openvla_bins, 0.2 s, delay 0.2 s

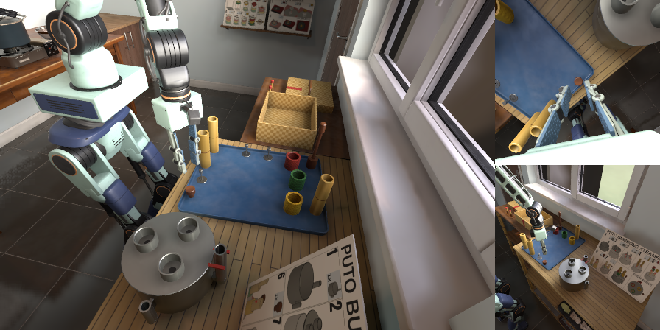R -160 -11 653, -1 77 63, -63 49 -61, 33. Base. Camera 586, 6 -75 -66

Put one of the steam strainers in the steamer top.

133 122 157 131 109 115 61 128 128 128
